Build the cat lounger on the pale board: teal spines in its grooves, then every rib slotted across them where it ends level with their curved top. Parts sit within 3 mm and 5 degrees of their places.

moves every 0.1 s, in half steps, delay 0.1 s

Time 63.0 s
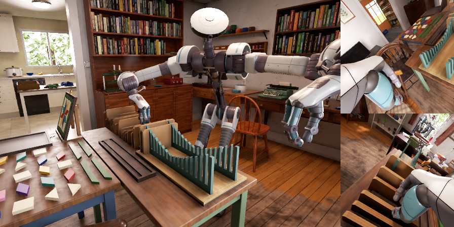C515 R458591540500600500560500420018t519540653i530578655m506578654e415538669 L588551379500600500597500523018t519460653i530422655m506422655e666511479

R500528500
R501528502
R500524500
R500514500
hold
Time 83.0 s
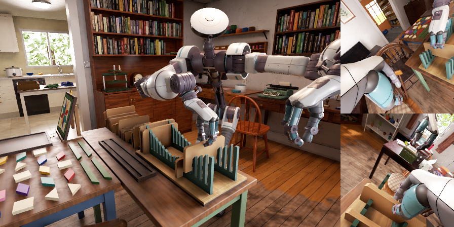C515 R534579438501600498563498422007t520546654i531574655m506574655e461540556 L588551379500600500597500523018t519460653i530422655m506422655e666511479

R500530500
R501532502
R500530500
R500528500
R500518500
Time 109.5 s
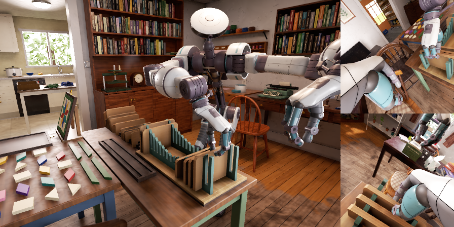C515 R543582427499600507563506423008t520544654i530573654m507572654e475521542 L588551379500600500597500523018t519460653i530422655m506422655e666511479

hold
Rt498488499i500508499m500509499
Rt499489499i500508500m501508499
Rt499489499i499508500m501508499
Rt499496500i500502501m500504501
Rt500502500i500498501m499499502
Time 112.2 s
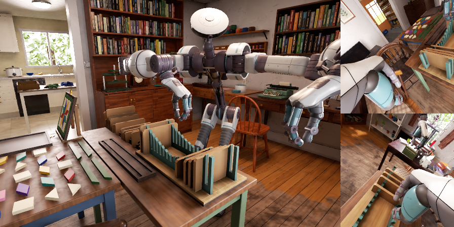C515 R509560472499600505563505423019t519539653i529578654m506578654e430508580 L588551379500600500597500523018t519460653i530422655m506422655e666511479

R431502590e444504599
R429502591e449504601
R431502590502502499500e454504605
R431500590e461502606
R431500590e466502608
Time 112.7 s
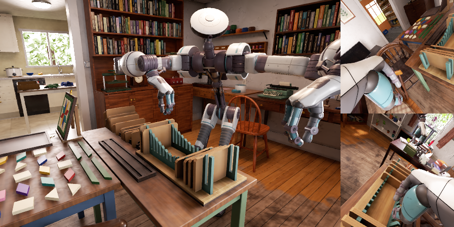C515 R491560496499600504562504422019t519539653i529578654m506578654e416509607 L588551379500600500597500523018t519460653i530422655m506422655e666511479

R430500588500500500500e472502610
R431502590e477504612
R429502591e482502613
R429500591e489500613
R431500590500500500500e495500616
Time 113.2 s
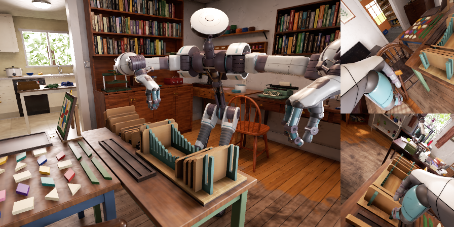C515 R472560520499600503562503422019t519539653i529578654m506578654e409510637 L588551379500600500597500523018t519460653i530422655m506422655e666511479

R431500590e500498618
R429502591502502499500e506496613
R431502590502502499500e512496610
R430500588e517496607
R431500590500500500500e523494605
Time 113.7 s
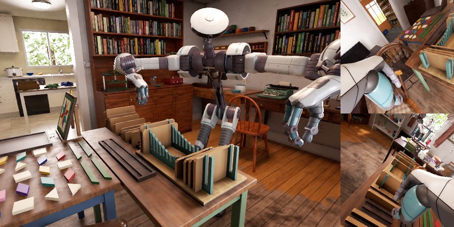C515 R454560544499600502561502421019t519539653i529578654m506578654e410509669 L588551379500600500597500523018t519460653i530422655m506422655e666511479

R432500589e526490603
R432500589
R431498590500500500500
R431500590
R432500589
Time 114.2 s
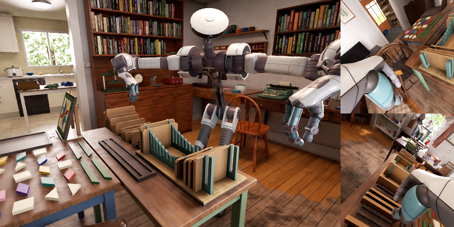C515 R436559568499600500561500421019t519539653i529578654m506578654e418507696 L588551379500600500597500523018t519460653i530422655m506422655e666511479

R431500587502502499500
R431502587
R432506589
R433518586
R437534580
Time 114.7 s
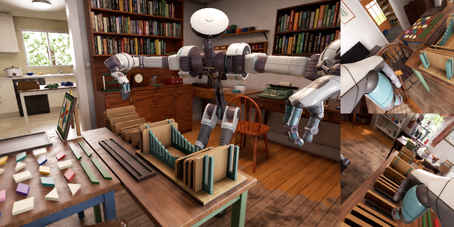C515 R418560592500600500561500420019t519539653i529578654m506578654e429504716 L588551379500600500597500523018t519460653i530422655m506422655e666511479

R450546565
R463552547
R479546526
R492536511
R497518504
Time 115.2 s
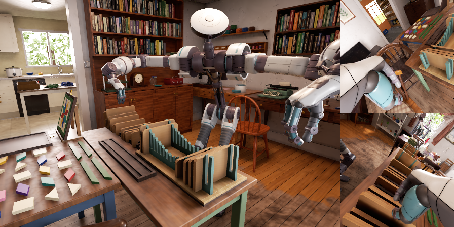C515 R407572606500600500560500420019t519539653i529577654m506578654e435503724 L588551379500600500597500523018t519460653i530422655m506422655e666511479

hold
hold
hold
R501514497
R501526497499500498500
R502530499
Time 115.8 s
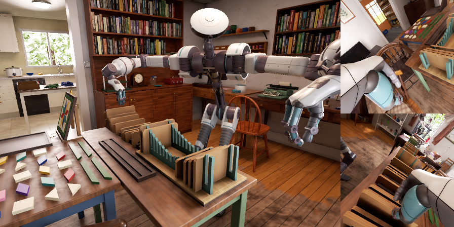C515 R407576606500600500560501420019t519539653i529577654m506578654e435503723 L588551379500600500597500523018t519460653i530422655m506422655e666511479

R500528500
R500526500
R500522500
R500514500
hold
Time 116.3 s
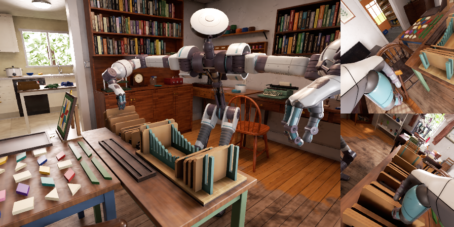C515 R407582606500600500560500420019t519539653i529577654m506578654e434503723 L588551379500600500597500523018t519460653i530422655m506422655e666511479

hold
hold
Rt501509500i501495500m500495500
hold
Ri500496500
Rt500506499i500497500
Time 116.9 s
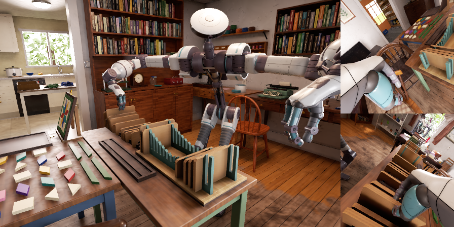C515 R407583606500600500560500420010t520544654i530574655m506575655e434503723 L588551379500600500597500523018t519460653i530422655m506422655e666511479

Rt501510498i499496499m499496499
Rt502514497i499495499m499495499
Rt502517495i499493498m499493498
Rt503519494i500492498m500492497
Rt503517495i500490497m501491496
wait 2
R500484500
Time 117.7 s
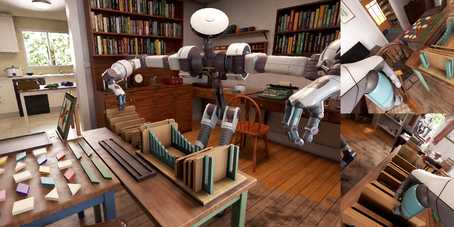C515 R407582606500600500560500420008t520546654i529574655m505574655e434503723 L588551379500600500597500523018t519460653i530422655m506422655e666511479

R500466500
R500446500
R502432499e506502508 Le501500502
R503414496
R506400490
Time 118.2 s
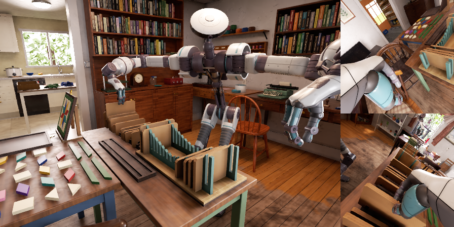C515 R408570606500600500560500420008t520546654i529574655m505574655e435503724 L588551379500600500597500523018t519460653i530422655m506422655e666511479

R519400475
R532406455500500500500
R545424438
R555444426
R563466415
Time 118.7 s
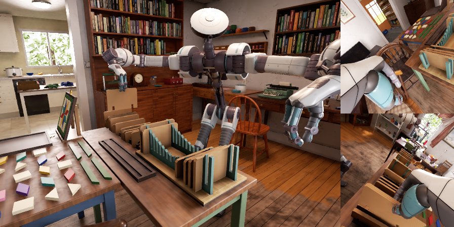C515 R416546595500600500561500420008t520546654i529574655m505574655e432503720 L588551379500600500597500523018t519460653i530422655m506422655e666511479

R566482412
R568490411
R569490410e459500426
R569488410e462494423
R569488410e465498419
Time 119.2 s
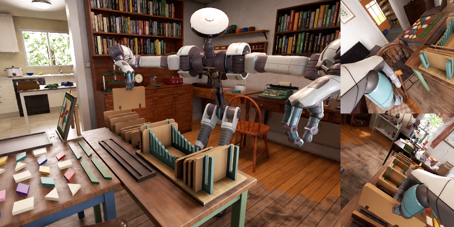C515 R433541571500600501561501420008t520546654i529574655m505574655e421504702 L588551379500600500597500523018t519460653i530422655m506422655e666511479

R569492410
R567488409
R568490411
R568490411e477494404
R569488410e482488400
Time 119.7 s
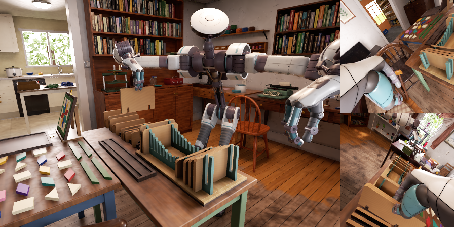C515 R452538547500600501561501421008t520546654i529574655m505574655e412505676 L588551379500600500597500523018t519460653i530422655m506422655e666511479

R569488410
R569490410
R568490411e498492392
R568488411e503486394
R569488413e510484393
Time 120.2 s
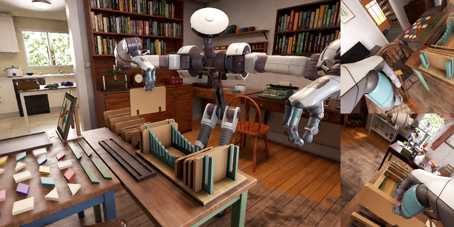C515 R470535523500600501561501421008t520546654i529574655m505574655e408502646 L588551379500600500597500523018t519460653i530422655m506422655e666511479

R568488411e515484395
R568488411
R568488411
R568492411e530488398
R567490409e535482403
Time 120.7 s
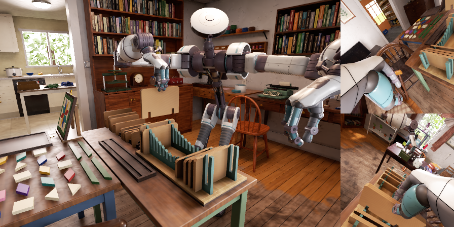C515 R489532499500600501561501421008t520546654i529574655m505574655e413498616 L588551379500600500597500523018t519460653i530422655m506422655e666511479

R568488411496502502500e543482401
R568486411e548484403
R568490411e551486408
R566492412e557490407
R567490409e561486412
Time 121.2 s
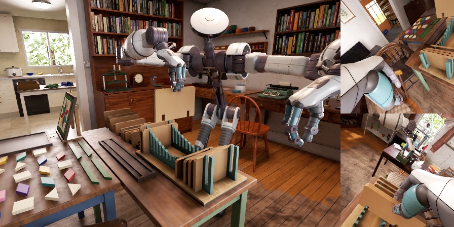C515 R507529475500600501560501420008t520546654i529574655m505574655e425494589 L588551379500600500597500523018t519460653i530422655m506422655e666511479

R567488409e567486414
R568486411e569490419
R566488412e575490421
R565488410e579488425
R565492410e585492427
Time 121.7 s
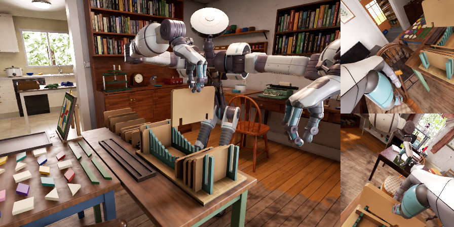C515 R525526450500600501560501420008t520546654i529574655m505574655e444491565 L588551379500600500597500523018t519460653i530422655m506422655e666511479

R566500412e590498429
R566512412e594500433
R561526416e591496444
R549544431e574498459
R533552450e553508472
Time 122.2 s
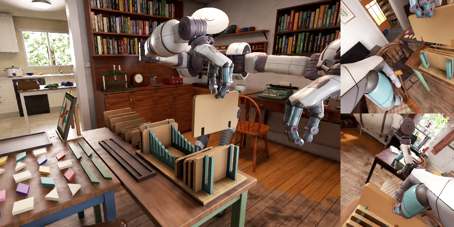C515 R543530427500600501560501420008t520546654i529574655m505574655e469490546 L588551379500600500597500523018t519460653i530422655m506422655e666511479

R516544470
R503534487
R496520497
R496506500
hold
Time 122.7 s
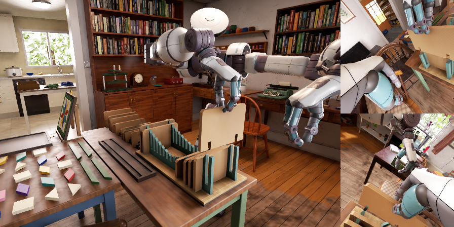C515 R547539422500600500560500420008t520546654i529574655m505574655e477493541 L587551379500600500597500523018t519460653i530422655m506422655e666511479

R500500500
R500502500500498500500
R497510499501494497500
R496520500502492495500
R496526500503494496500
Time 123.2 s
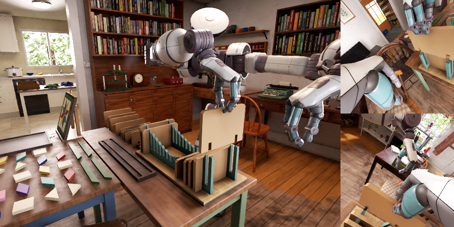C515 R547540422501600500562499422008t520546654i529574655m505574655e477494541 L588551379500600500597500523018t519460653i530422655m506422655e666511479

R497524499
R502522499
R503526501
R501540502e497516499
R498552501e496522500
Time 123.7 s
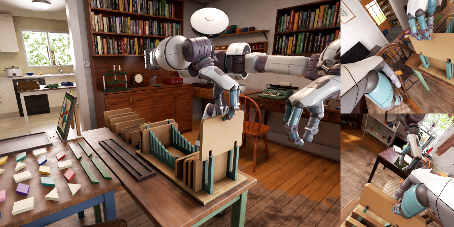C515 R547547422502600501564500423008t520546654i529574655m505574655e477500541 L588551379500600500597500523018t519460653i530422655m506422655e666511479

R497564499e497532499
R497568499e499536498
R500570500e500538500
R501566502e499536503
R501554502e499530503
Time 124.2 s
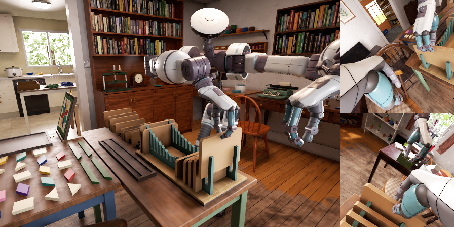C515 R546565422502600501564500423008t520546654i529574655m505574655e476508541 L588551379500600500597500523018t519460653i530422655m506422655e666511479

R498540501e500522500
R500534500e501518502
R500530500e503516501
R501528502e501518502
R501528502e502516499
